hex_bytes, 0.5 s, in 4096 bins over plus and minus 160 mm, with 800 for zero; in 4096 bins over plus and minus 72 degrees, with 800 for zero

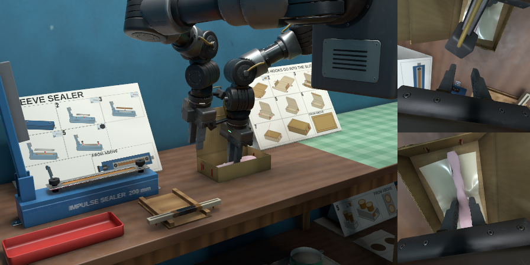R 93 467 1333, -8 98 15, -51 -17 84, 23. L -22 376 1249, -12 97 20, 51 24 -83, 32. Base. Camera 498, -1 27 96, 100 4 0

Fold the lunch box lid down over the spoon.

8007F983680B801801B12800800800800800800B64800800800
